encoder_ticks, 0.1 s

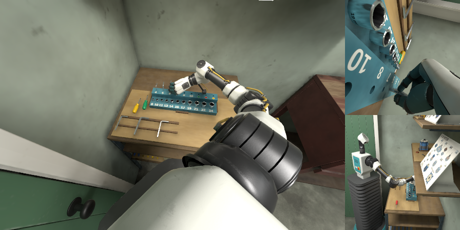R joints 5 59 79 120 -63 -151, 483 -444 96, 86 14 -49, -19 98 -5, 0, tips 16 36 124, 16 57 125, 7 44 67, -10 42 61, -22 40 55. Torso joints 447. Base. Head -43 55. Camera 44 -55 658, 42 -38 -82, -68 -74 0
2104,2714,2944,3413,1329,327,0,16,36,124,16,57,125,7,44,67,-10,42,61,-22,40,55,447,0,0,2048,1562,2678

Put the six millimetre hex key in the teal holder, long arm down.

2104,2714,2945,3414,1329,327,9,16,30,124,15,64,125,7,43,70,-10,42,62,-22,40,57,447,0,0,2048,1563,2676
